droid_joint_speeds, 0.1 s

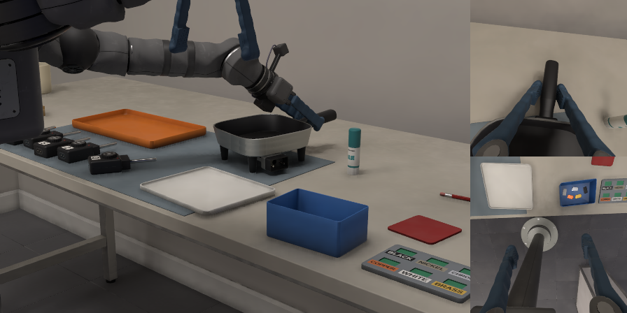R joints 107 38 -84 120 -111 119 -149, 400 -115 306, 0 0 -100, 21 -98 0, 124. L joints 65 11 -63 40 -150 40 18, 880 125 72, 77 -17 -61, -16 -99 7, 27. Camera -271 -943 449, 63 73 -28, 76 -65 -1

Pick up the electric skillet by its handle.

[0.00, 0.00, 0.00, 0.00, 0.00, 0.00, 0.00, 0.00, 0.16, 0.36, -0.55, 0.60, -0.68, 0.50, 1.34, 1.00]
